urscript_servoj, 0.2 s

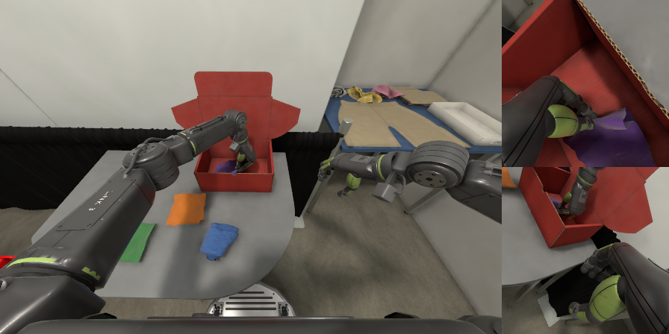R joints 41 80 -38 135 74 -57 18, 389 -238 963, 8 5 -100, 81 57 9, 50, tips 15 14 125, 21 79 125, 4 79 125, -13 80 122, -28 81 110. L joints 77 3 -84 42 85 -79 -54, 575 48 827, 0 46 -89, 2 89 46, 0, tips 13 -41 126, 23 -51 126, 3 -52 127, -13 -47 122, -28 -49 110. Torso joints 393. Base. Head 0 48. Camera 102 -2 1360, 67 0 -74, 0 -100 0
servoj([0.7158, 1.4017, -0.6624, 2.3502, 1.2993, -0.9950, 0.3187]) # right
rq_move(123) # right
set_thumb([0.015, 0.014, 0.125]) # right
set_index([0.021, 0.079, 0.125]) # right
set_middle([0.004, 0.079, 0.125]) # right
set_ring([-0.013, 0.080, 0.122]) # right
set_little([-0.028, 0.081, 0.110]) # right
servoj([1.3486, 0.0588, -1.4575, 0.7335, 1.4862, -1.3781, -0.9352]) # left
rq_move(255) # left
set_thumb([0.013, -0.041, 0.126]) # left
set_index([0.023, -0.051, 0.126]) # left
set_middle([0.003, -0.052, 0.127]) # left
set_ring([-0.013, -0.047, 0.122]) # left
set_little([-0.028, -0.049, 0.110]) # left
set_torso([0.393])
set_base([0.000, 0.000, 0.0000])
set_head([-0.0015, 0.8366])

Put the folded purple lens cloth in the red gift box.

rq_move(124) # right
set_thumb([0.015, 0.015, 0.125]) # right
set_index([0.021, 0.078, 0.125]) # right
set_little([-0.028, 0.082, 0.110]) # right
servoj([1.3387, -0.0297, -1.4745, 0.6192, 1.4639, -1.3723, -0.9543]) # left
set_thumb([0.017, -0.068, 0.116]) # left
set_index([0.019, -0.038, 0.121]) # left
set_middle([0.005, -0.042, 0.122]) # left
set_little([-0.027, -0.049, 0.110]) # left
set_base([0.000, 0.000, -0.0002])
